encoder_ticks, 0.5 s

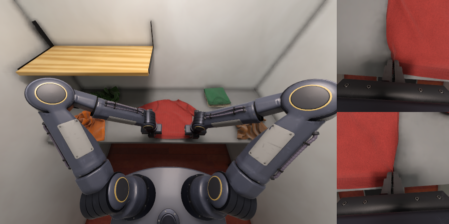R joints 15 32 33 131 -71 41 75, 365 -147 823, 17 0 -99, 0 -100 0, 2. L joints 11 41 41 126 -75 50 85, 372 92 823, 17 0 -99, -1 -100 0, 3. Torso joints 462. Base. Head 0 52. Camera 48 0 1469, 61 0 -79, 0 -100 0
2221,2410,2422,3534,1238,2511,2900,2,2177,2513,2512,3484,1200,2614,3011,3,462,0,0,2048,2048,2640

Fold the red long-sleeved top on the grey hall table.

2219,2416,2416,3535,1226,2508,2909,24,2175,2519,2506,3483,1192,2611,3016,24,462,0,0,2048,2049,2639
